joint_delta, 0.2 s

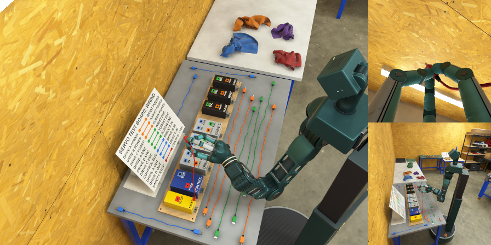R joints -76 22 127 -95 -79 -47, 386 363 490, 84 46 29, -49 87 1, 2, tips 0 -1 146, 12 7 152, -12 7 152. Torso joints 706. Base. Camera -207 841 1556, 49 -38 -78, -66 -75 -5

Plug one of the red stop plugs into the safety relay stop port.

R489526488461495346503t500506496i476486483m524486484 B500500500
